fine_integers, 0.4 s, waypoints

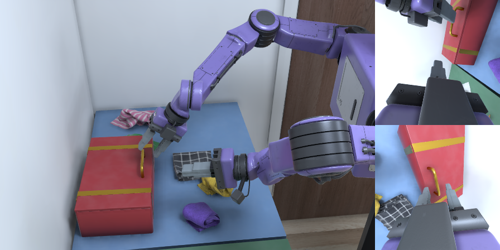R 657 56 178, 57 9 -82, 81 14 58, 41. L 536 171 204, 98 -4 -18, -18 0 -98, 0. Base. Camera 435 950 890, 10 -82 -57, -99 -11 -2
65733,5600,17805,17203,20388,6382,4134,53590,17087,20405,-13223,13651,-11480,0,0,0,0

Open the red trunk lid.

67835,5920,14677,17205,20380,6381,3086,53607,17091,20386,-13239,13651,-11478,7,4,0,-3
